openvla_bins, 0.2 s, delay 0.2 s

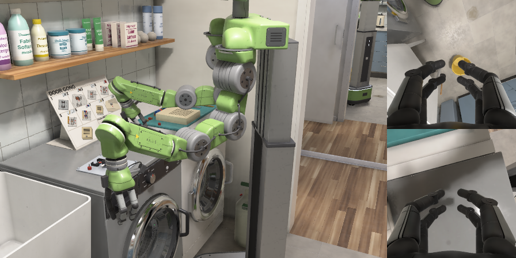R -268 -3 1961, 27 75 61, 76 22 -61, 23, tips 18 -20 146, 18 19 147, -18 20 147, -18 -19 147. L -204 248 1153, 5 96 28, 61 19 -77, 24, tips 18 20 147, 18 -20 147, -18 -20 146, -18 20 146. Base. Camera 1573, 0 -94 -34

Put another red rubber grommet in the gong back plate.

143 118 160 125 143 136 47 128 128 128 128 128 128 128 128 128 128 128 128 128 128 128 128 128 128 47 128 128 128 128 128 128 128 128 128 128 128 128 128 128 128
